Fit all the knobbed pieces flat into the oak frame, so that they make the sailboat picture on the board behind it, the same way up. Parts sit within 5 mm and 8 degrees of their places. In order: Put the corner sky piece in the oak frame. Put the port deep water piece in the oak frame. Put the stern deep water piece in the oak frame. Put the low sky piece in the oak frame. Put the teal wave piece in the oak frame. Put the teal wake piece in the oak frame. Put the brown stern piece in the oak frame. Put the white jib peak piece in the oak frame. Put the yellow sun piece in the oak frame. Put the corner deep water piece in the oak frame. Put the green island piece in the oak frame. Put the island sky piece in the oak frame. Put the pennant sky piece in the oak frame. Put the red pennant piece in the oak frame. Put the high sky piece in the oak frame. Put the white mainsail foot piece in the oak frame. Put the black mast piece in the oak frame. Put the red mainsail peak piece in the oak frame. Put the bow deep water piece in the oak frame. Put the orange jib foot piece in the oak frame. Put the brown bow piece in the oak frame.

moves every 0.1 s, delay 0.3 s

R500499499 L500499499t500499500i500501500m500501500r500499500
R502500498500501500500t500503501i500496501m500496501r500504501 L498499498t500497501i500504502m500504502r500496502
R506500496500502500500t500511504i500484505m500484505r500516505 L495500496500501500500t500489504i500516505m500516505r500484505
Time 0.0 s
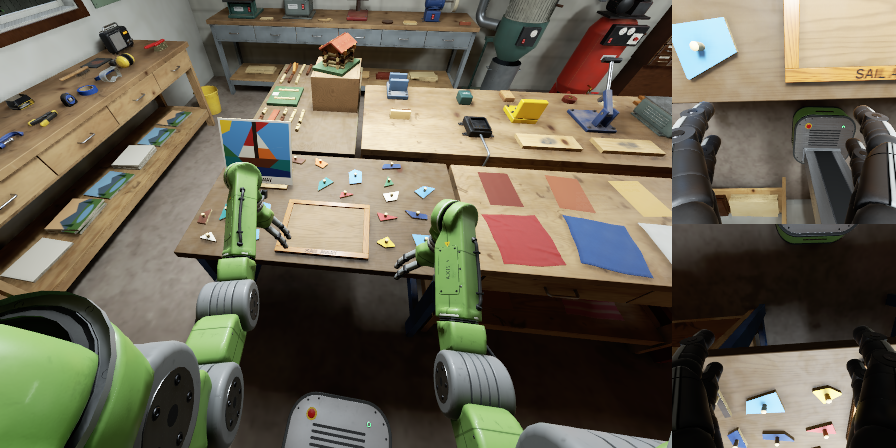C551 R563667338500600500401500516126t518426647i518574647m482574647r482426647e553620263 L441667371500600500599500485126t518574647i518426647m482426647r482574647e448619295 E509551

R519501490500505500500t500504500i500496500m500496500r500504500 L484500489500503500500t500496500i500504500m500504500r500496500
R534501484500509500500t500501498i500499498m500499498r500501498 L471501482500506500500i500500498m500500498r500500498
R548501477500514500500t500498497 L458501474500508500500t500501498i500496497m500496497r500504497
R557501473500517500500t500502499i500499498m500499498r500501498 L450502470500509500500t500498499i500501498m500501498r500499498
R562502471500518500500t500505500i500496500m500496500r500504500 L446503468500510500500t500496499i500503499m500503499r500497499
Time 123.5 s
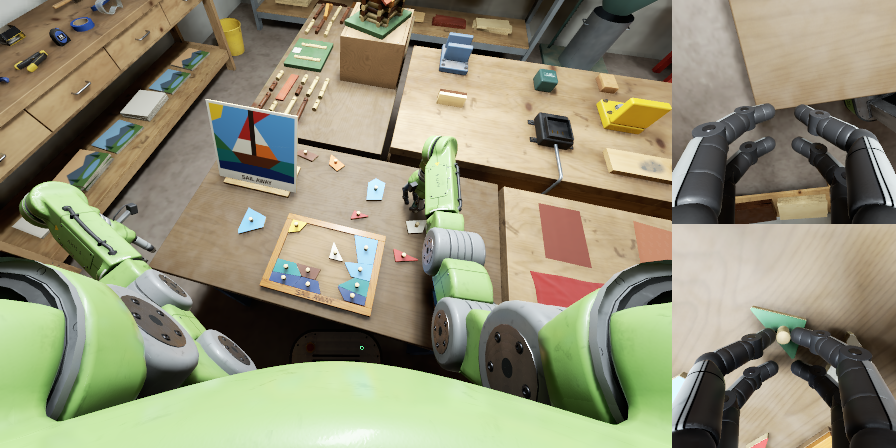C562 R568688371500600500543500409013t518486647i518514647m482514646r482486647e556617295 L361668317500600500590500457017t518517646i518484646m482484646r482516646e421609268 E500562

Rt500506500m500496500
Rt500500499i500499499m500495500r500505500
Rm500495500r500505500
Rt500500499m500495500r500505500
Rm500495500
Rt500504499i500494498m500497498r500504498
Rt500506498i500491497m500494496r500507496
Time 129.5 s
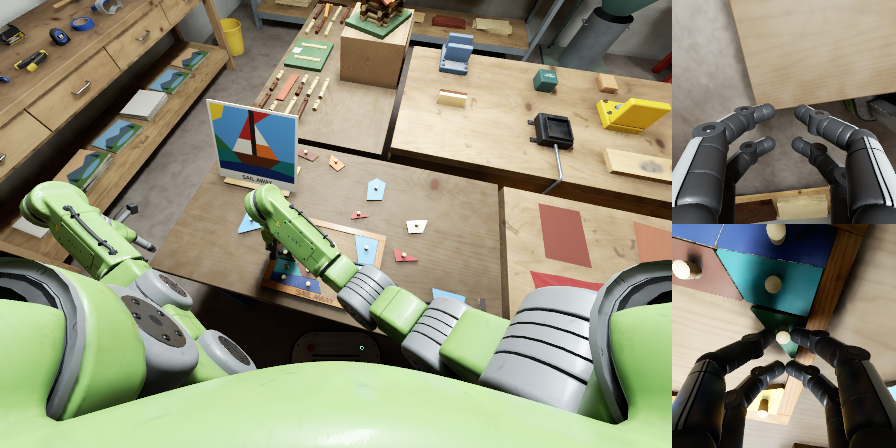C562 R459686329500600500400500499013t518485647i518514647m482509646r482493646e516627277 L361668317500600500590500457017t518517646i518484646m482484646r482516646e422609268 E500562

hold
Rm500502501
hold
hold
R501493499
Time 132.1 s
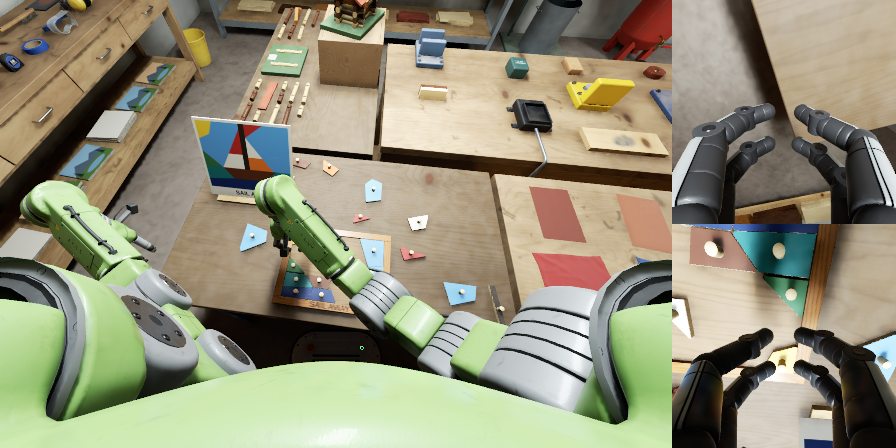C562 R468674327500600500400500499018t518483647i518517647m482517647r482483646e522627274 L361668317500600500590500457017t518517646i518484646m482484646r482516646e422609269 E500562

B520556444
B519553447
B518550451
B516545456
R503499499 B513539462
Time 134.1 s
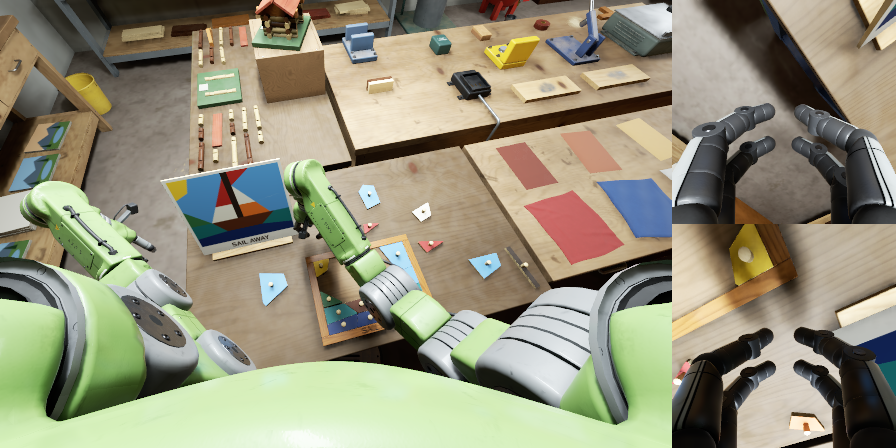C562 R487675343500600499403500526018t518483647i518517647m482517647r482483646e528627280 L361668317500600500590500457017t518517646i518484646m482484646r482516646e422609269 E500562

R551502551501526500500
R552502550501525499500
R553502547501524499500
R550503540501522500500
R544504532502519500500
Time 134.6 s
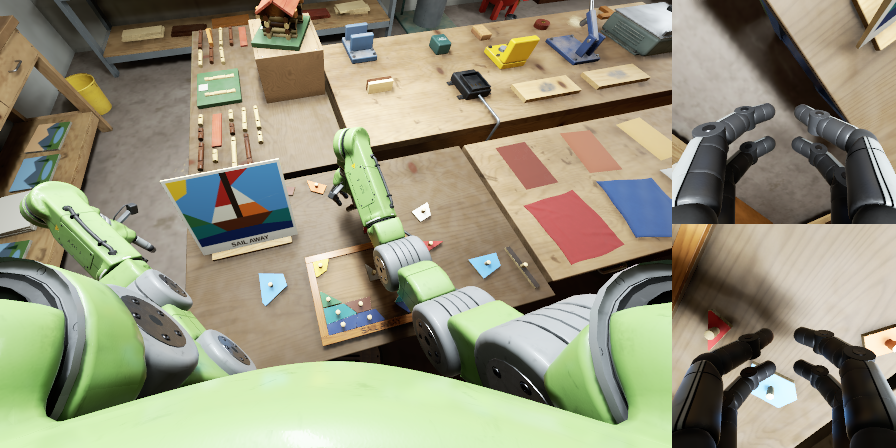C562 R514677370500600499425500566018t518483647i518517647m482517647r482483646e535621297 L361668317500600500590500457017t518517646i518484646m482484646r482516646e422609268 E500562

R530504520502513500500
R515503509501508500500
R505502502
hold
hold
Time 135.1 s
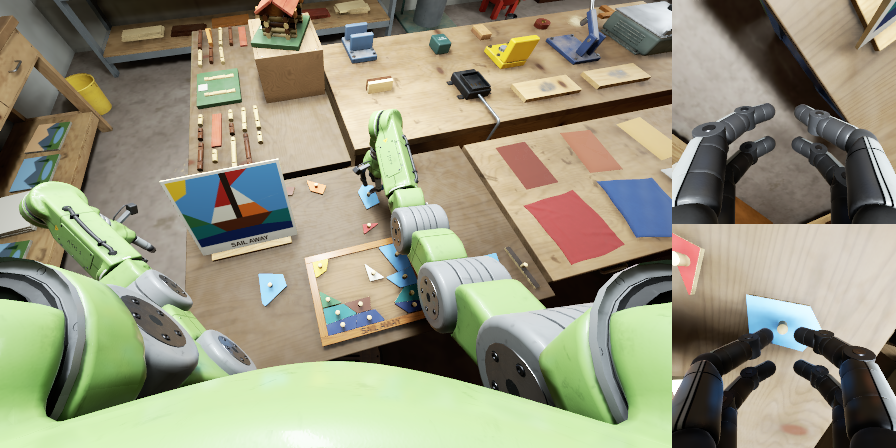C562 R532679385499600499447500585018t518483647i518517647m482517647r482483646e541614308 L361668316500600500590500457017t518517646i518484646m482484646r482516646e421609268 E500562

R501499499
hold
hold
hold
R501499499
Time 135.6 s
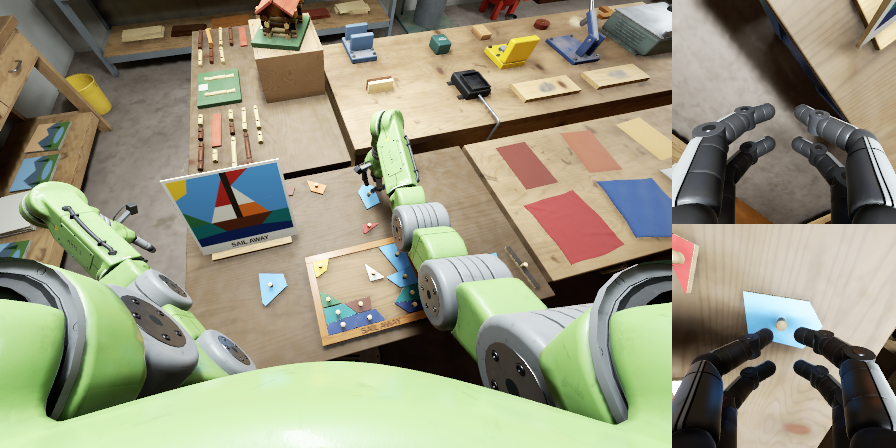C562 R533680385500600500448500585018t518483647i518517647m482517647r482483646e542614308 L361668317500600500590500457017t518517646i518484646m482484646r482516646e422609268 E500562

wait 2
R502506497
R503514497
R502518497
R501516498t500503500i500497500m500497500r500502501
R501511499t500504499i500494498m500494498r500504499
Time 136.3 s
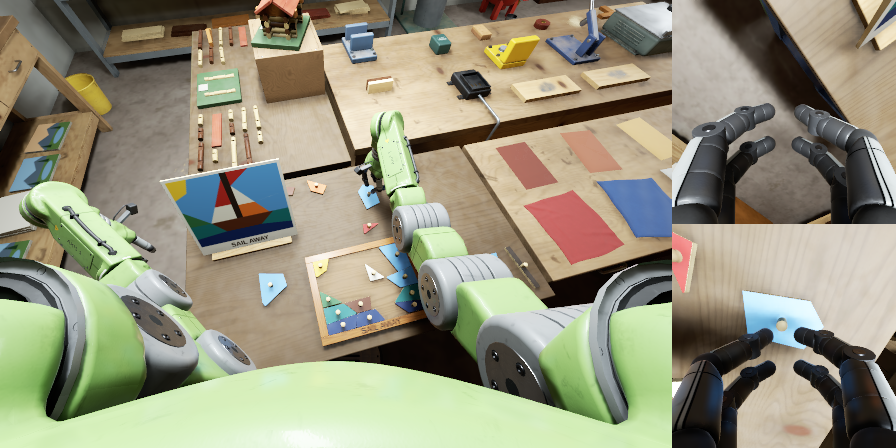C562 R533682385500600500448500585018t518483647i518517647m482517647r482483646e542614308 L361668317500600500590500457017t518517646i518484646m482484646r482516646e422609268 E500562

R501507499t500502500i500497500m500498500r500502500
hold
R501500498
hold
Rt500503500i500496500m500497500r500503500
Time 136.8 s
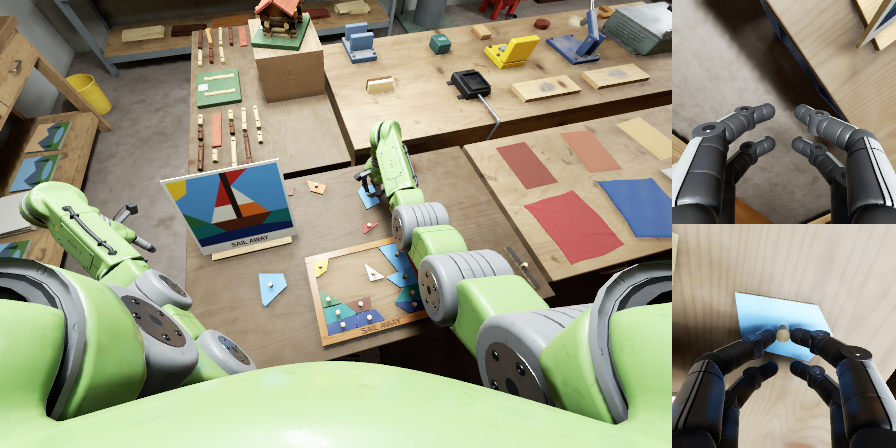C562 R533688385500600500448500585012t518486647i518514647m482514647r482486646e542614309 L361668316500600500590500457017t518517646i518484646m482484646r482516646e422609268 E500562

Rt500506500i500494500m500494500r500505500
Ri500497500r500505500
Rt500500499i500499499m500494499r500505500
Rm500494500r500505500
Rr500505500
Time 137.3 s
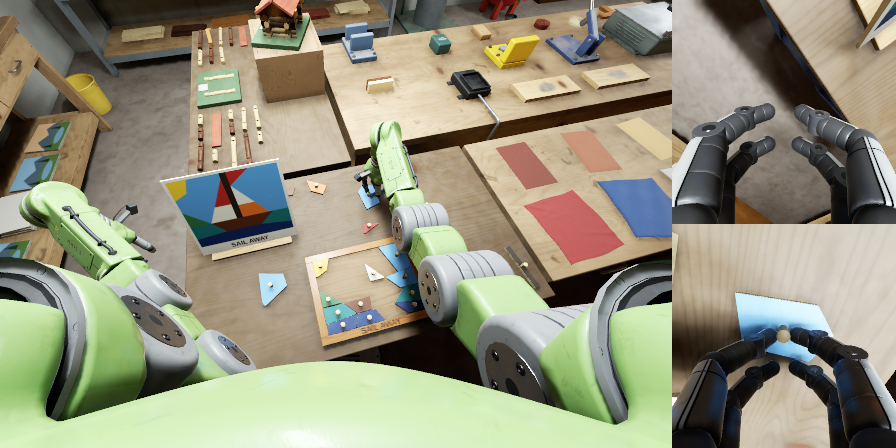C562 R533688385500600500448500585009t518488648i518513648m482510647r482489647e542615308 L361668317500600500590500457017t518517646i518484646m482484646r482516646e422609268 E500562

Rt500506498i500494498m500497498r500503498
Rt500509498i500490497m500494496r500507496
Rr500506496
Ri500490496
hold
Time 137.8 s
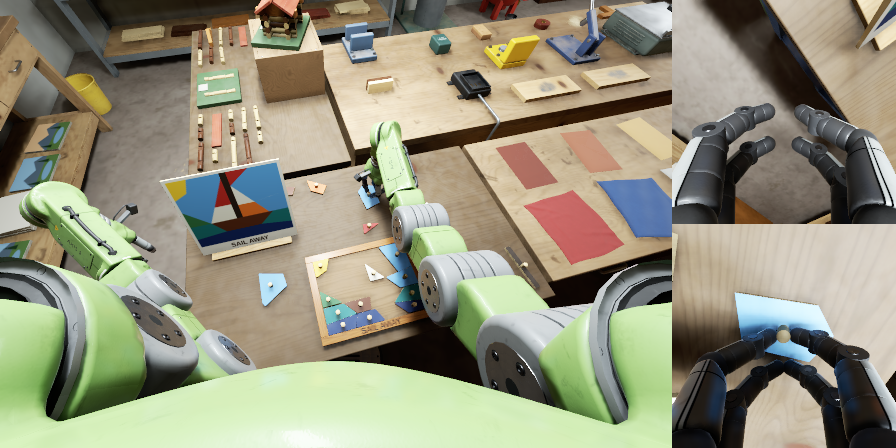C562 R533688385500600500448500585009t518488647i518513647m482506646r482493646e542615308 L361668316500600500590500457017t518517646i518484646m482484646r482516646e422609268 E500562

Rt500506497
hold
R501498499
R501493499
R501486498
R499477495500499500500
R497471488500497500500
R490476473500493500500
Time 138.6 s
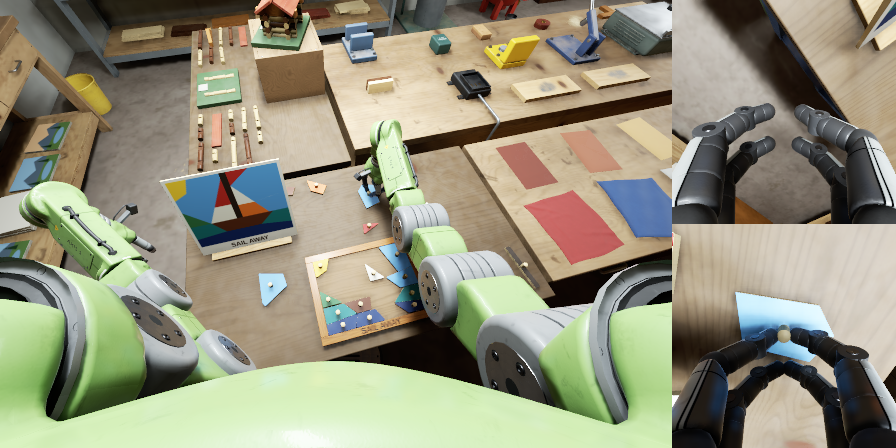C562 R533685385500600500448500585008t518488647i518513647m482506646r482493646e542615308 L361668316500600500590500457017t518517646i518484646m482484646r482516646e422609268 E500562

R483487457500489500500
R477496443499485500500
R474498436499482500500
R472500433499482499500
R471501432499482499500
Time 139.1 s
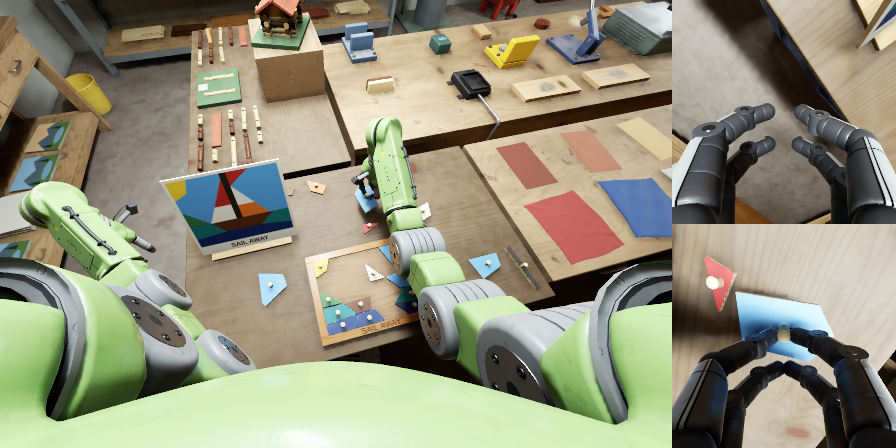C562 R526676369499600501436499577008t518488647i518513647m482506646r482493646e540625292 L361668316500600500590500457017t518517646i518484646m482484646r482516646e422609268 E500562

R471501431498481500500
R472501432498481500500
R472501431498481500500
R472501432498482500500
R475502438499484500500
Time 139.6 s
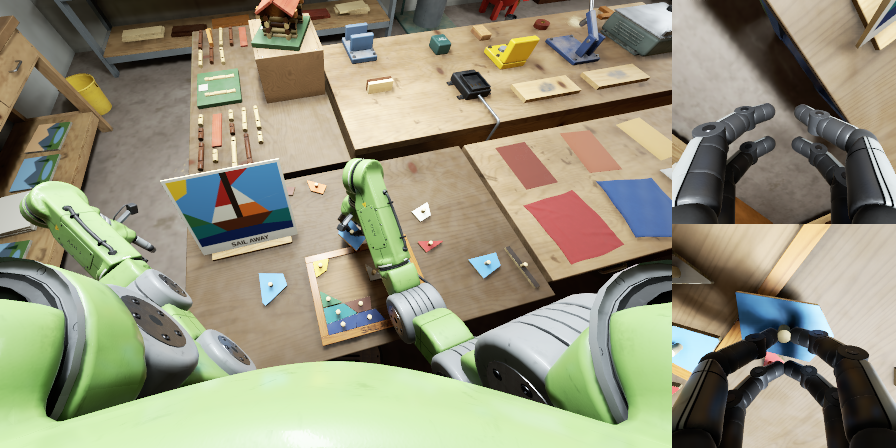C562 R511676335500600501414499552008t518488647i518513647m482506646r482493646e541634265 L361668317500600500590500457017t518517646i518484646m482484646r482516646e422609269 E500562

R479504448499486500500
R486505464498490500500
R493505481498495501500
R497503492499498501500
hold
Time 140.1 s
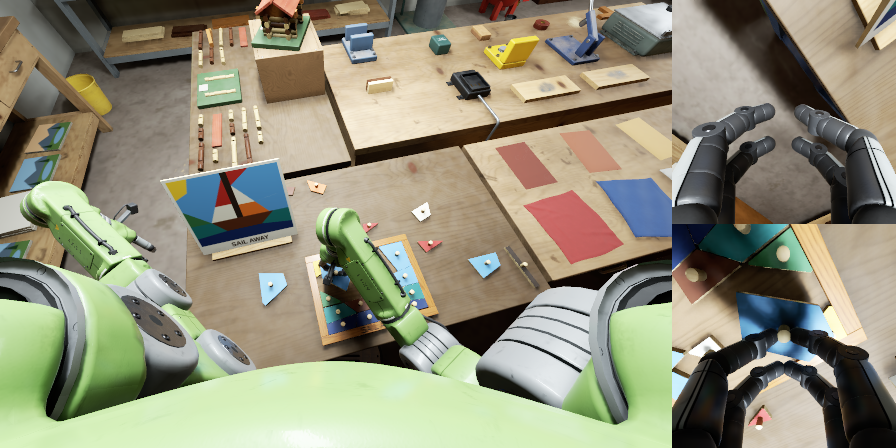C562 R499677307501600501404500528008t518488647i518513647m482506646r482493646e546636249 L361668317500600500590500457017t518517646i518484646m482484646r482516646e422609269 E500562

hold
hold
R502506497
R502512496
R501515497
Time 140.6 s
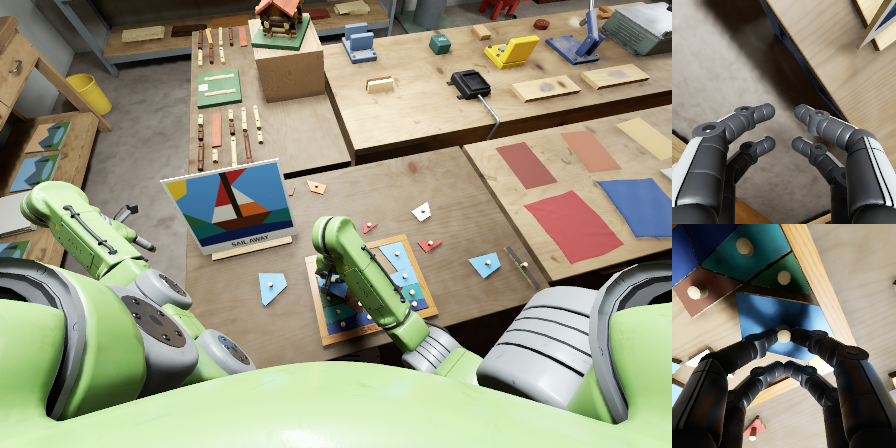C562 R498678305500600500403500526008t518488647i518513647m482506646r482493646e547636248 L361668317500600500590500457017t518517646i518484646m482484646r482516646e422609269 E500562

R500514499
R500511499
R500507498
R499504498
R498501498
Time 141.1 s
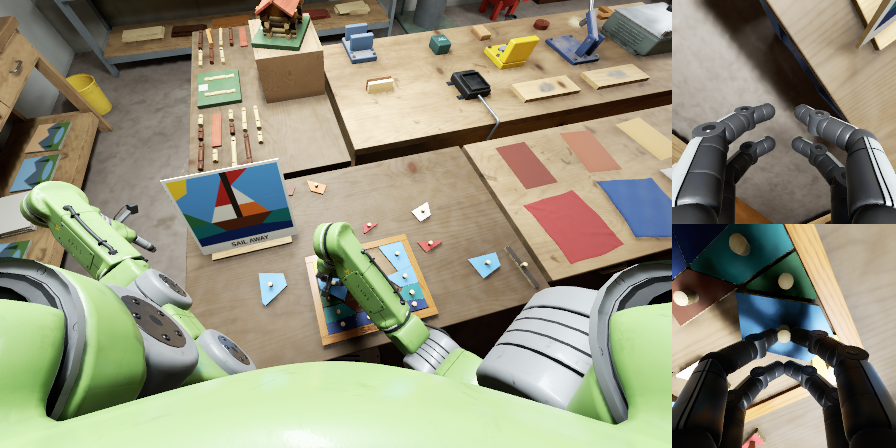C562 R498685304500600500403500526008t518488647i518513647m482506646r482493646e548638247 L361668317500600500590500457017t518517646i518484646m482484646r482516646e422609269 E500562

R499500499
R500500500
hold
R501500499
hold
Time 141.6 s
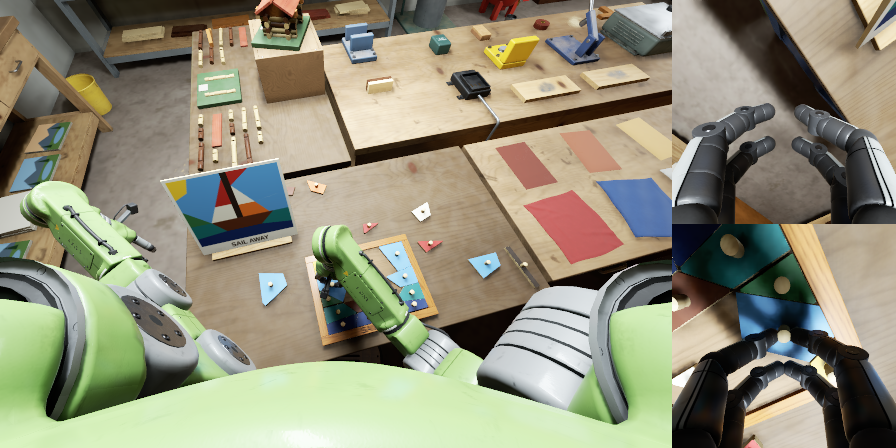C562 R498686304500600500403500526008t518488647i518513647m482506646r482493646e548639247 L361668317500600500590500457017t518517646i518484646m482484646r482516646e422609269 E500562

hold
Rt500505498i500493497m500496498r500504498
Rt500502499i500498499m500499499r500501499
Rt500499500i500501500m500501500r500499500
Rt500499500i500501500m500501500r500499500
Rt500498500i500501500m500502500r500498500
Rt500497500i500502500m500503500r500498500
Rt500495499i500505499m500507500r500493500
Rt500497500i500503500m500508501r500493501
Rt500499500i500501500
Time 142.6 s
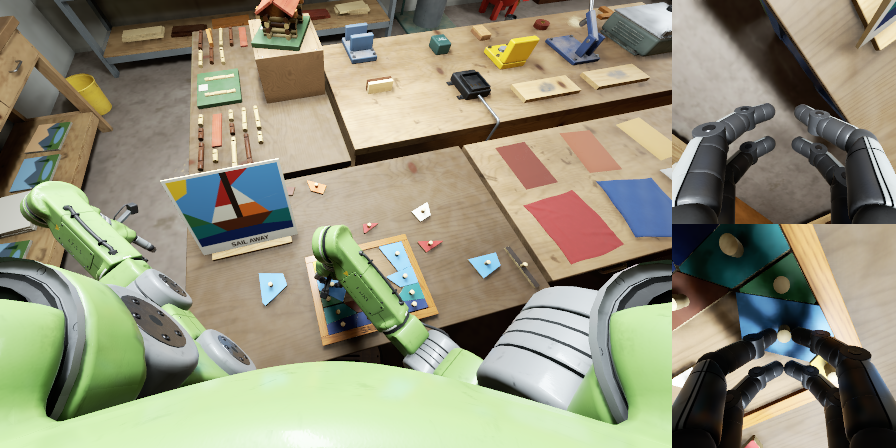C562 R498686304500600500403500526013t518486647i518515647m482508646r482491646e548639247 L361668317500600500590500457017t518517646i518484646m482484646r482516646e422609269 E500562

Rm500504501r500497501
Rm500502500
hold
Rr500499500
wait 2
R501496499
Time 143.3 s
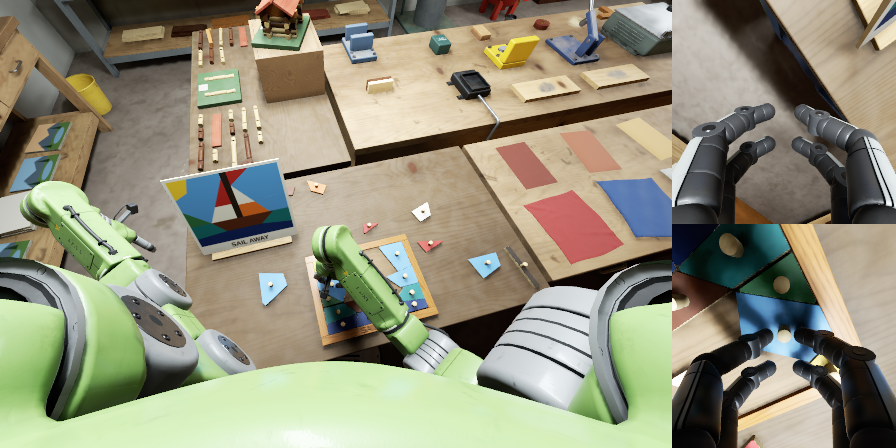C562 R498686304500600500403500526018t518483647i518517647m482517646r482483647e548639247 L361668317500600500590500457017t518517646i518484646m482484646r482516646e422609269 E500562

R501491500
R504483502500499500500
R509479506500497500500
R522483516500493500500
R535491526500489500500
R548497532500485500500
R556499535500482499500
